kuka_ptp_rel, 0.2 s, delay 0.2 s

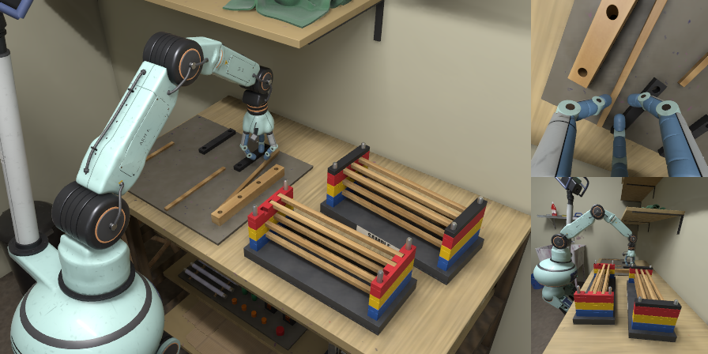R joints -7 37 82 -2 52 -88, 555 71 59, 1 0 -100, -10 100 0, 28, tips 0 -22 146, 19 11 147, -19 11 147. Torso joints 220. Base. Camera -426 -884 1033, 57 55 -61, 67 -74 -4

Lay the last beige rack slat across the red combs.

PTP_REL {A1 0.25, A2 -2.55, A3 4.42, A4 0.34, A5 -1.54, A6 -1.93}
GRIP(27.8)
